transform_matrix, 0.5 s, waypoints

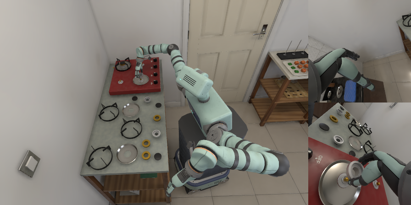R 363 -617 138, 0 1 -100, 68 73 1, 50, tips 13 7 105, 21 69 106, 5 69 105. L 400 426 385, 0 0 -100, -97 -25 0, 81, tips 13 10 103, 18 -89 104, 3 -90 105. Base. Camera 489 643 1118, -12 -67 -73, -96 27 -9
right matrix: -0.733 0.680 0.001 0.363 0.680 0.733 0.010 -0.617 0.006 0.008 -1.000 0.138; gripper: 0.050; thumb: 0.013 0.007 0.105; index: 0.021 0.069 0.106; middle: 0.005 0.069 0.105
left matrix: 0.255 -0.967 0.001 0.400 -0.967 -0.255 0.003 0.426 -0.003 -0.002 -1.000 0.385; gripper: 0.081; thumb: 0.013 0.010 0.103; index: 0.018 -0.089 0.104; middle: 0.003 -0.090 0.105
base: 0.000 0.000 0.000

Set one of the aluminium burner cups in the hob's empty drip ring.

right matrix: -0.703 0.711 0.001 0.361 0.711 0.703 0.002 -0.631 0.001 0.002 -1.000 0.126; gripper: 0.036; thumb: 0.015 0.033 0.101; index: 0.019 0.056 0.104; middle: 0.005 0.057 0.103
left matrix: 0.255 -0.967 0.001 0.400 -0.967 -0.255 0.002 0.427 -0.002 -0.002 -1.000 0.385
base: 0.000 0.000 -0.001
